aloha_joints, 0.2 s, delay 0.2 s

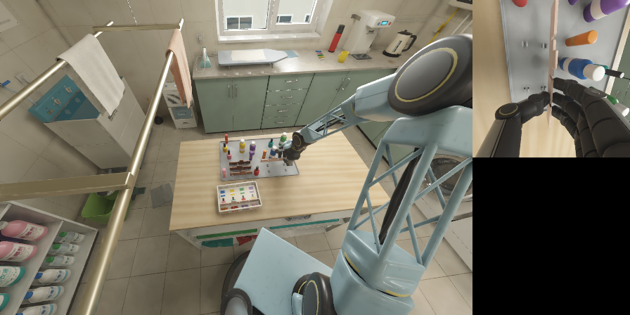R joints -10 38 17 116 -34 12 18, 660 281 91, 25 17 -95, 77 56 30, 0, tips 0 -12 175, 30 9 177, 0 9 177, -30 9 177. Torso joints 551. Base. Head 31 53. Camera 3 241 874, 51 31 -80, 51 -86 0
[-0.169, 0.662, 0.300, 2.030, -0.587, 0.203, 0.308, 0.00, 0.000, -0.012, 0.175, 0.030, 0.009, 0.177, 0.000, 0.009, 0.177, -0.030, 0.009, 0.177, 0.551, 0.000, 0.000, 0.000, 0.539, 0.930]

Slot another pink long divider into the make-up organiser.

[-0.157, 0.657, 0.314, 2.029, -0.582, 0.214, 0.301, 0.00, 0.000, 0.015, 0.159, 0.030, -0.005, 0.171, 0.000, -0.005, 0.171, -0.030, -0.005, 0.171, 0.551, 0.000, 0.000, 0.000, 0.537, 0.929]
